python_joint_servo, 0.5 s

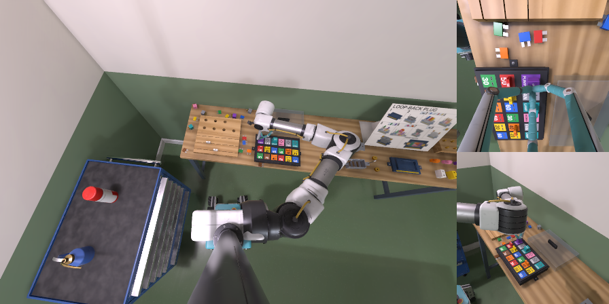R joints 87 49 -102 114 79 -85 104, 527 -237 76, -2 -14 -99, 79 -61 7, 0, tips 0 -7 197, 5 2 196, -4 2 196. Torso joints 436. Base. Camera 38 -9 1079, 36 0 -93, -1 -100 0
arm.servo_j([1.519, 0.848, -1.786, 1.984, 1.384, -1.486, 1.823])
arm.gripper.move(0.000)
arm.move_thumb(0.000, -0.007, 0.197)
arm.move_index(0.005, 0.002, 0.196)
arm.move_middle(-0.004, 0.002, 0.196)
torso.move(0.436)
base.move(0.000, 0.000, 0.000)

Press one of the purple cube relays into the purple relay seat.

arm.servo_j([1.488, 0.830, -1.798, 1.954, 1.359, -1.467, 1.819])
arm.gripper.move(0.016)
arm.move_thumb(0.000, -0.016, 0.201)
arm.move_index(0.013, 0.008, 0.200)
arm.move_middle(-0.012, 0.007, 0.200)
